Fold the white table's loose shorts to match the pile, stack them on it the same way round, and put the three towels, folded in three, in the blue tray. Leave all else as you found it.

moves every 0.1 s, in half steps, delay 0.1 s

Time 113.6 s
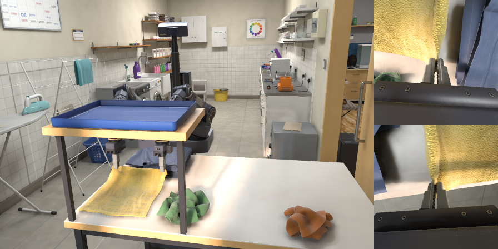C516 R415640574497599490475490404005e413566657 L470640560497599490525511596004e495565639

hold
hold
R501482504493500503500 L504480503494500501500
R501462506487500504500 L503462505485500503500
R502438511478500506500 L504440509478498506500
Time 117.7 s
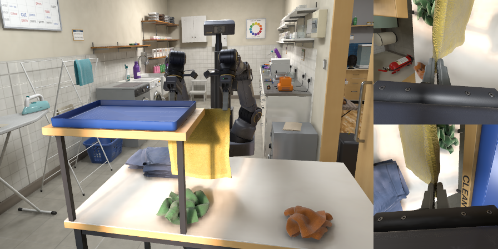C516 R487569558489588455478453414004e488539660 L542569544488588455522547586004e576538641

B502552500
B501545500
B501536500
B501527500
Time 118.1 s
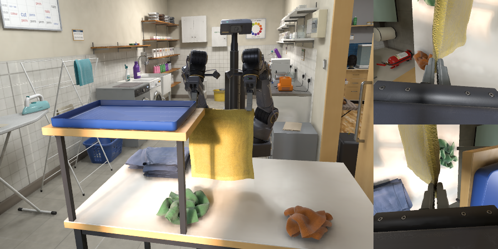C516 R509569552489588455478453414004e510539654 L564569538488588455522547586004e597539636

B500518500
hold
hold
hold
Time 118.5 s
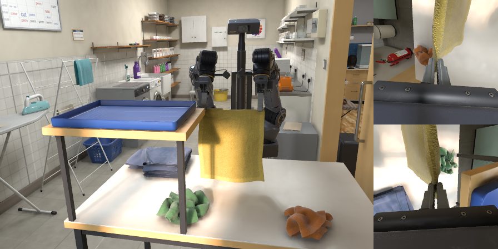C516 R517569550488588455478453414004e518539652 L572569536488588455522547586004e605539634

hold
hold
hold
hold
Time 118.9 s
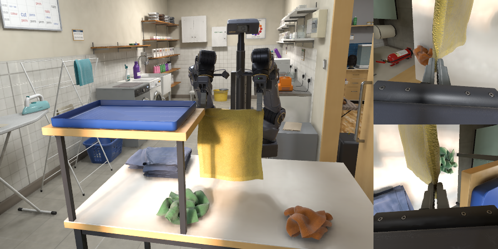C516 R516569550489588455478453414004e518539652 L571569536488588455522547586004e605539634

hold
R500500502500500500500 L502500502
R500508500 L500508500502500500500
R499518496502500500500 L500518498
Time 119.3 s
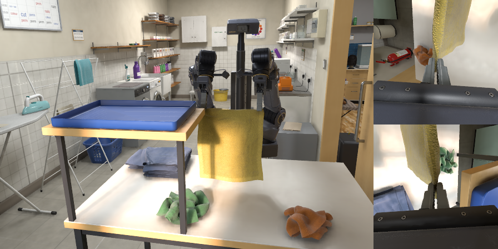C516 R516569550489588455478453414004e518539652 L571569536488588455522547586004e605538634

R497534493504498499500 L501536494504498499500
R497548493506498499500 L501548496507496497500
R501556504508500500500 L503556507507498497500
R505556519508500500500 L506554520507498497500
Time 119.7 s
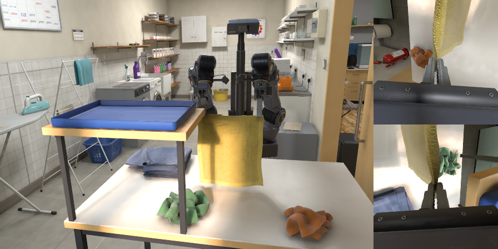C516 R516576549490590458479456413004e517541650 L571576535489590458522543588004e604540632

R508550534506500499500 L510550534506500499500
R508550542507500497500 L511550541507500497500
R510546543507500497500 L512546543507500497500
R512546545507500497500 L512548545507500497500
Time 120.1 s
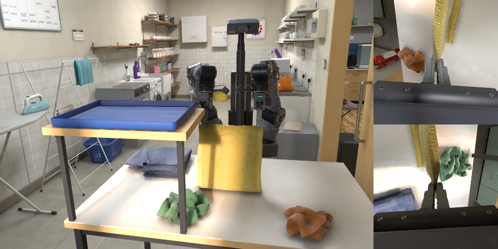C516 R517588554491592462478461410004e514538654 L572588541491592462522539590004e606536636

R511546547506500499500 L514544545506500499500
R511542547506500499500 L513542547506500499500
R511542547506500499500 L513544547507500497500e504488523
R511544549506500499500 L513544547507498497500e502490523
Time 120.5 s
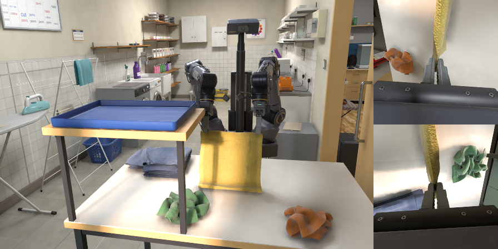C516 R519598563492594466478465409004e512535660 L574598550491594467522534591004e609532642

R511544549506500499500 L513544547507498497500e505490519
R511542547506500499500 L514542545507500497500e507490516
R512544545506500499500 L514544545507500497500e505492515
R511544547509500498500 L513544547506500499500
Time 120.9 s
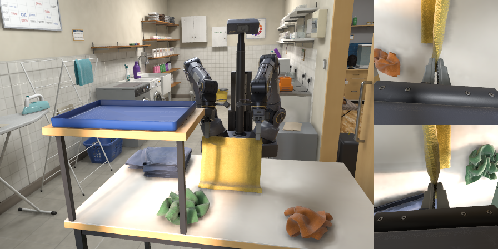C516 R522607573493595470477470407004e511533665 L577607560493595471522530593004e610530647

R511542547 L513542547506500499500
R511542547506500499500 L514542545507500497500
R511544547506500499500 L513544547507500497500
R511544547506500499500 L511544547507500497500
